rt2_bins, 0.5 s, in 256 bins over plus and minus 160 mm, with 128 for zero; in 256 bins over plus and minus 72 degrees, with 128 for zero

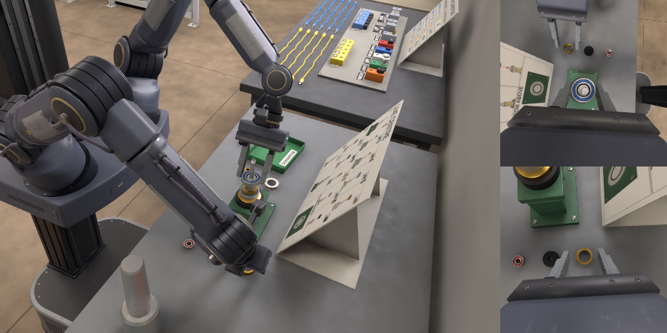R 558 -142 35, 0 50 -86, 100 0 0, 54. L 497 4 146, 0 -50 -87, -100 -1 0, 46. Base. Camera 715 -659 747, -25 73 -64, 92 38 8

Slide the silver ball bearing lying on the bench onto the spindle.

0 128 128 115 128 128 128 130 128 128 111 128 128 128 171 128 128 128
